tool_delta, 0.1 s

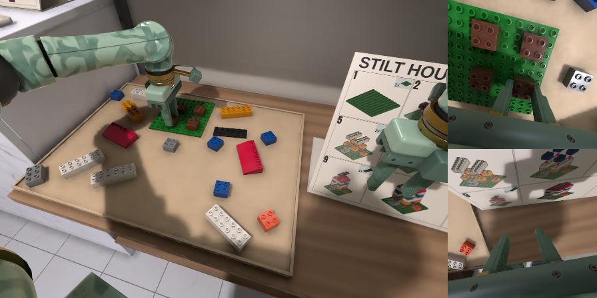R 281 311 196, 0 100 0, 97 0 -24, 43. L -152 404 486, 0 100 0, -23 0 -97, 30. Base. Head 27 48. Camera 442, 0 74 67, 100 0 0

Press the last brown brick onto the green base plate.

R501500501500500500500 L499501512499500500470 B500500500 E500500
